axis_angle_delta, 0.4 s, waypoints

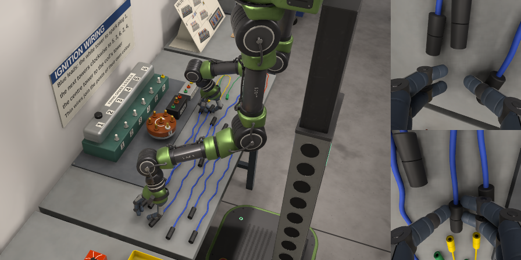R 360 -225 10, 6 -17 -98, 100 4 5, 11, tips 0 -14 145, 12 14 146, -12 13 146. L 373 401 16, 34 15 -93, -94 8 -33, 20, tips 0 19 145, 12 -18 147, -12 -18 146. Base. Camera -192 1327 1420, 27 -68 -68, -93 -37 0

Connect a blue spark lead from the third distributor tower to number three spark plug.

right position: 0.0 0.0 -0.1; rotation: -0.37 0.93 -0.05 0.1; gripper: 0.0; thumb: 0.0 1.8 -0.8; index: 0.0 -1.8 -0.8; middle: 0.0 -1.9 -0.9
left position: 0.1 -0.8 -0.3; rotation: 0.04 0.98 0.18 5.4; gripper: 2.3; thumb: 0.0 0.3 0.1; index: 0.0 0.0 0.0; middle: 0.0 -0.1 0.0
base: 0.0 0.0 0.0
